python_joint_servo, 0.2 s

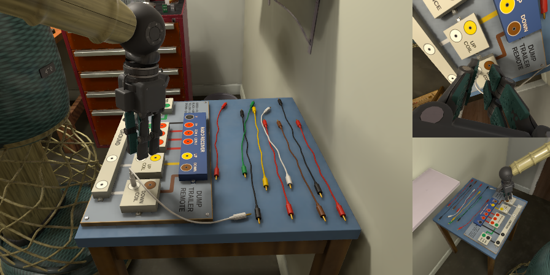R joints 139 42 38 123 114 71 -2, 593 -235 122, -8 -15 -99, 88 -48 0, 20. Torso joints 513. Camera 850 -690 493, -21 79 -58, 97 23 -3
arm.servo_j([2.421, 0.727, 0.672, 2.141, 1.981, 1.240, -0.041])
arm.gripper.move(0.020)
torso.move(0.513)

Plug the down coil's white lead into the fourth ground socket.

arm.servo_j([2.479, 0.823, 0.691, 2.130, 2.014, 1.162, 0.061])
